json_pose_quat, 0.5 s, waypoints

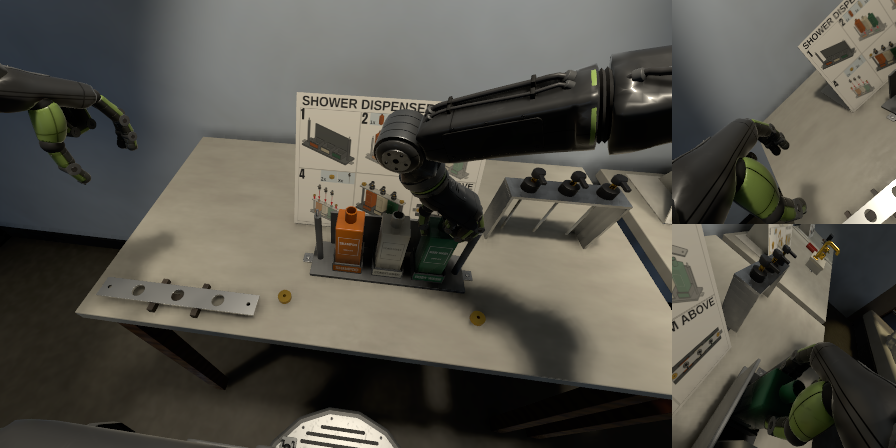R 458 -143 144, 1 -1 -100, -1 -100 1, 46, tips 15 15 124, 23 76 125, 6 77 126, -10 42 56, -22 42 51. L 398 379 310, 0 0 -100, -98 18 0, 64, tips 15 -7 125, 24 -86 126, 7 -86 126, -10 -41 66, -21 -39 60. Base. Head 7 50. Camera 99 12 569, 64 8 -77, 12 -99 0
{"right": {"position": [0.458, -0.143, 0.144], "rotation": [0.006, 1.000, -0.006, 0.003], "gripper": 0.046, "thumb": [0.015, 0.015, 0.124], "index": [0.023, 0.076, 0.125], "middle": [0.006, 0.077, 0.126], "ring": [-0.010, 0.042, 0.056], "little": [-0.022, 0.042, 0.051]}, "left": {"position": [0.398, 0.379, 0.310], "rotation": [0.001, 0.642, -0.767, -0.001], "gripper": 0.064, "thumb": [0.015, -0.007, 0.125], "index": [0.024, -0.086, 0.126], "middle": [0.007, -0.086, 0.126], "ring": [-0.010, -0.041, 0.066], "little": [-0.021, -0.039, 0.060]}, "base": [0.000, 0.000, 0.000], "head": [0.122, 0.873]}

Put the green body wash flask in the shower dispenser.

{"right": {"position": [0.457, -0.143, 0.139], "gripper": 0.031, "thumb": [0.017, 0.042, 0.118], "index": [0.022, 0.062, 0.123], "middle": [0.006, 0.063, 0.122], "ring": [-0.010, 0.043, 0.056]}, "left": {"middle": [0.006, -0.087, 0.126]}}
